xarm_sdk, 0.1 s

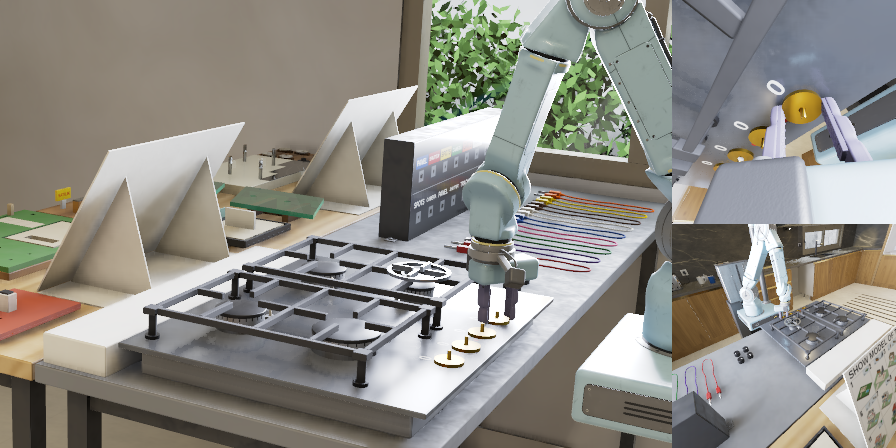R 345 131 63, -1 -1 -100, -59 -81 1, 37. Base. Camera -160 1706 585, 43 -87 -23, -89 -45 5
arm.set_servo_cartesian([345.3, 131.0, 62.9, 179.6, 0.0, -36.1])
arm.set_gripper_position(440)
base.move(0.0, 0.0, 0.0)

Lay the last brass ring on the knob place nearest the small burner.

arm.set_servo_cartesian([345.0, 130.9, 60.8, 179.6, 0.0, -36.1])
arm.set_gripper_position(8)
